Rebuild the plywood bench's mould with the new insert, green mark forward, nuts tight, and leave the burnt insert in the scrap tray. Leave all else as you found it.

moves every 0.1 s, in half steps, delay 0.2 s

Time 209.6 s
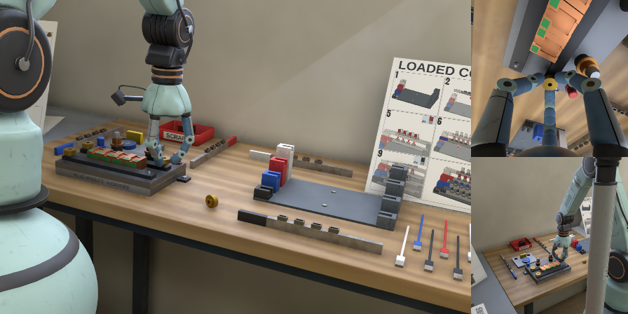C518 R472584489500600500551500586020t500483646i517508646m485509646e450448446

R502502499500616500500
R502502499500616500500
R502500499500616500500
R502500499500616500500
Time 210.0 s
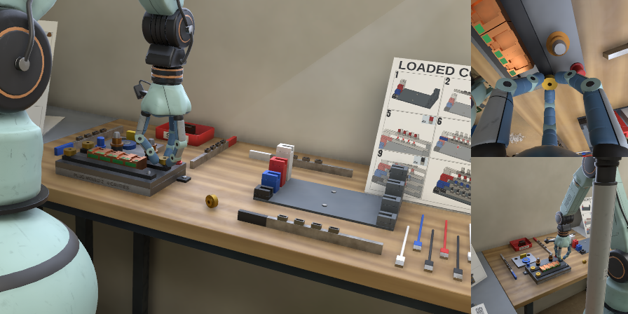C518 R472584489500600499599500515020t500482647i517508647m485509646e450448447

R501502497500616500500
R501502497500616500500
R501502497500618500500
R502502499500616500500
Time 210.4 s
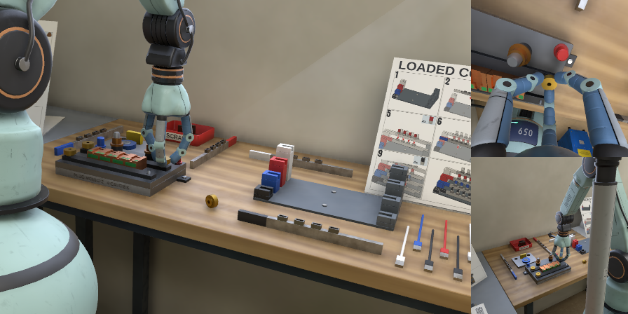C518 R472584489500600499576500435020t500482647i516508646m485508646e451448447

R502502499500616500500
R499502498500610500500
R499500498500566500500
R500500500500526500500
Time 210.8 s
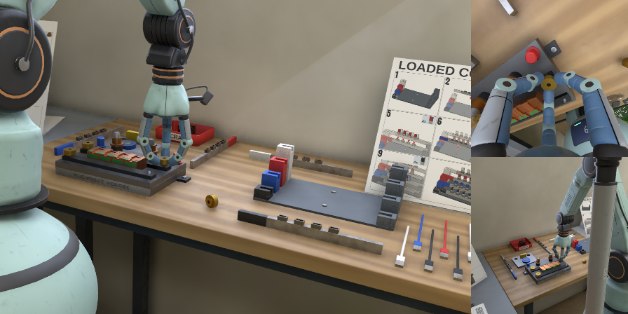C518 R472584489500600500499500400020t500481647i515508646m484508647e451448447

hold
hold
R500498500500496500500t500505498i495498498m505497498
R500494500500484500500t500502499i498499499m502499499
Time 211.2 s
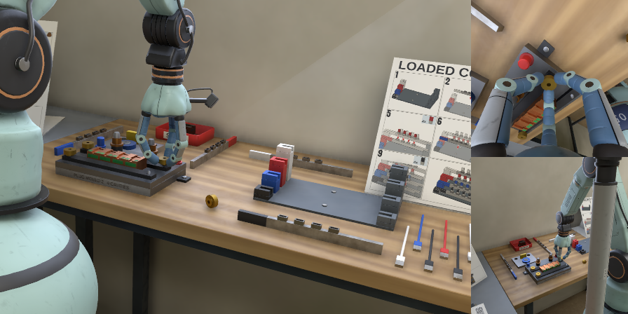C518 R472584489500600500478500402020t500482647i515508646m484508647e451448446

R499490498500444500500t500499500i501500500m499500500
R499486498500404500500t500497500i503501500m498502500
R500490500500388500500t500496500i504502500m497502500
R500496500500384500500m497502500
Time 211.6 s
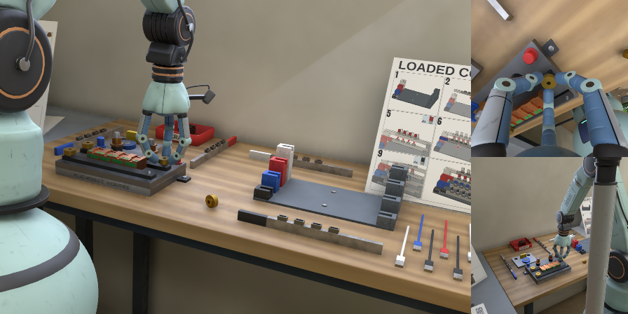C518 R472582489500600500508500400023t500480647i516509647m482508647e450448446

R500498500500382500500m498502500
R500498500500384500500i501501500
R500500500500382500500m500501500
R500500500500382500500t500501500
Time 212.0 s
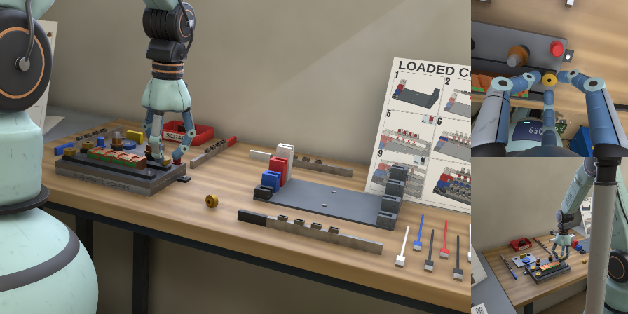C518 R472581489500600500581500442030t500476647i520511647m480511647e450447445

R500500500500384500500
R500500500500384500500
R500500500500380500500
R500500500500382500500
